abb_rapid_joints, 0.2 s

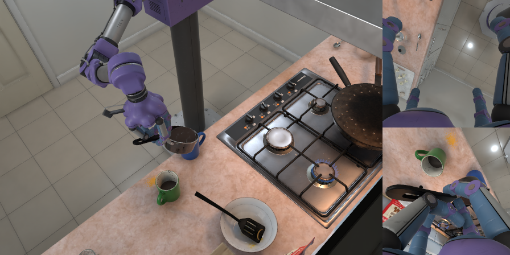R joints 36 62 87 123 -149 -36, 558 -631 239, 20 2 -98, -9 100 0, 0, tips 0 28 129, 10 -6 173, 0 38 187, -10 -5 174. L joints 44 105 132 -97 120 -114, 344 358 420, 28 -10 -95, -44 -90 -3, 195, tips 0 110 179, 110 0 179, 0 -110 179, -110 0 179. Camera 1105 -930 1061, -48 39 -79, 70 71 -8
T_ROB_R: MoveAbsJ [36.4,62.1,86.9,123.0,-149.1,-36.3], vmax, fine, tool0;
T_ROB_R: g_MoveTo 0.0;
T_ROB_R: Set_thumb [0.0,28.5,129.2];
T_ROB_R: Set_index [10.0,-5.8,173.3];
T_ROB_R: Set_middle [-0.2,37.9,187.2];
T_ROB_R: Set_ring [-10.5,-5.4,173.7];
T_ROB_L: MoveAbsJ [43.9,105.2,131.9,-96.9,119.6,-114.4], vmax, fine, tool0;
T_ROB_L: g_MoveTo 195.4;
T_ROB_L: Set_thumb [0.0,109.8,178.8];
T_ROB_L: Set_index [109.9,0.0,178.8];
T_ROB_L: Set_middle [0.0,-109.9,178.8];
T_ROB_L: Set_ring [-109.9,0.0,178.8];

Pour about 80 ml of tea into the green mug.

T_ROB_R: MoveAbsJ [36.0,62.7,87.4,122.7,-147.6,-37.0], vmax, fine, tool0;
T_ROB_R: Set_thumb [0.0,26.3,131.9];
T_ROB_R: Set_index [-0.5,0.4,166.0];
T_ROB_R: Set_middle [-0.1,33.8,185.9];
T_ROB_R: Set_ring [-1.6,0.9,167.7];
T_ROB_L: MoveAbsJ [44.0,104.9,131.9,-97.3,119.9,-114.5], vmax, fine, tool0;
